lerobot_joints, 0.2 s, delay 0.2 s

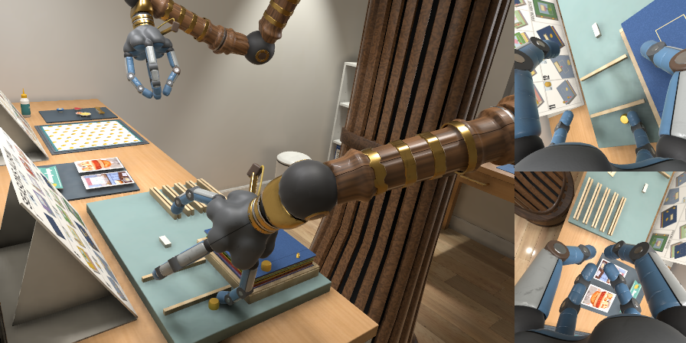R joints 86 25 -69 106 58 -114 26, 525 -374 283, 1 50 -87, 94 -31 -17, 25, tips 0 -23 179, 22 0 179, 0 22 179, -22 0 179. L joints 61 45 -105 77 92 -45 18, 662 138 106, 18 -69 -71, -97 -25 0, 160, tips 0 89 179, 89 0 179, 0 -90 179, -90 0 179. Torso joints 619. Base. Camera 979 675 531, -58 -72 -38, -80 59 10
{"right_j1.pos": 86.1, "right_j2.pos": 25.1, "right_j3.pos": -68.9, "right_j4.pos": 106.3, "right_j5.pos": 58.5, "right_j6.pos": -113.8, "right_j7.pos": 25.7, "right_grip.pos": 13, "right_thumb_x.pos": 0.0, "right_thumb_y.pos": -22.9, "right_thumb_z.pos": 179.0, "right_index_x.pos": 21.8, "right_index_y.pos": 0.3, "right_index_z.pos": 178.9, "right_middle_x.pos": -0.2, "right_middle_y.pos": 22.0, "right_middle_z.pos": 178.7, "right_ring_x.pos": -22.2, "right_ring_y.pos": 0.4, "right_ring_z.pos": 178.7, "left_j1.pos": 61.2, "left_j2.pos": 45.1, "left_j3.pos": -104.7, "left_j4.pos": 76.7, "left_j5.pos": 92.3, "left_j6.pos": -45.4, "left_j7.pos": 18.1, "left_grip.pos": 82, "left_thumb_x.pos": 0.0, "left_thumb_y.pos": 89.4, "left_thumb_z.pos": 179.3, "left_index_x.pos": 89.3, "left_index_y.pos": 0.0, "left_index_z.pos": 179.2, "left_middle_x.pos": 0.0, "left_middle_y.pos": -89.8, "left_middle_z.pos": 179.4, "left_ring_x.pos": -89.9, "left_ring_y.pos": -0.1, "left_ring_z.pos": 178.6, "t1.pos": 619.3, "forward.pos": 0.0, "left.pos": 0.0, "turn_left.pos": 0.0}

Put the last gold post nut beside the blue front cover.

{"right_j1.pos": 86.1, "right_j2.pos": 25.1, "right_j3.pos": -68.9, "right_j4.pos": 106.3, "right_j5.pos": 58.5, "right_j6.pos": -113.9, "right_j7.pos": 25.8, "right_grip.pos": 13, "right_thumb_x.pos": 0.0, "right_thumb_y.pos": -23.5, "right_thumb_z.pos": 179.1, "right_index_x.pos": 21.9, "right_index_y.pos": 0.8, "right_index_z.pos": 178.6, "right_middle_x.pos": -0.2, "right_middle_y.pos": 22.3, "right_middle_z.pos": 178.8, "right_ring_x.pos": -22.1, "right_ring_y.pos": 0.7, "right_ring_z.pos": 178.6, "left_j1.pos": 58.0, "left_j2.pos": 45.4, "left_j3.pos": -101.6, "left_j4.pos": 72.4, "left_j5.pos": 95.1, "left_j6.pos": -46.4, "left_j7.pos": 14.8, "left_grip.pos": 82, "left_thumb_x.pos": 0.0, "left_thumb_y.pos": 89.4, "left_thumb_z.pos": 179.3, "left_index_x.pos": 90.3, "left_index_y.pos": 0.0, "left_index_z.pos": 179.2, "left_middle_x.pos": 0.0, "left_middle_y.pos": -90.2, "left_middle_z.pos": 179.3, "left_ring_x.pos": -90.0, "left_ring_y.pos": -0.3, "left_ring_z.pos": 178.5, "t1.pos": 619.0, "forward.pos": 0.0, "left.pos": 0.0, "turn_left.pos": 0.0}
